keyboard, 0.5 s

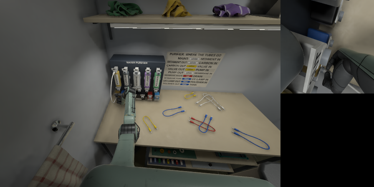R -243 695 688, -88 24 41, 24 97 -6, 1, tips 21 41 129, 25 67 133, 8 54 75, -14 51 67. Base. Head -86 43. Camera 758, 0 68 73, 100 0 0

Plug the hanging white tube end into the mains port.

> a1 z13 thumb 1 -10 0 index -1 12 -2 middle 0 -1 6 ring 0 -1 6
